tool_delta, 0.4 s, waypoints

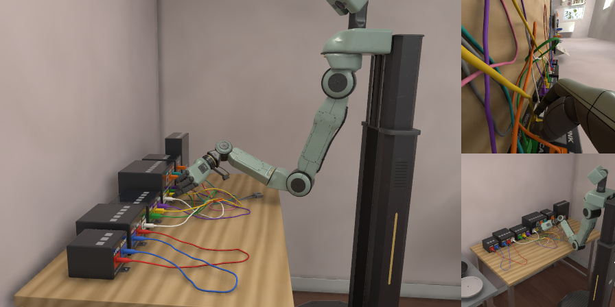R -206 472 1494, -79 61 3, -8 -5 -100, 4, tips 19 39 149, 23 72 151, 9 54 76, -14 52 67. Base. Camera 525, 0 20 98, 100 -1 0

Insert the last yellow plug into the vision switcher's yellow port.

R498501505501501503496t506543481i507458478m500500501r500500500 B500500500
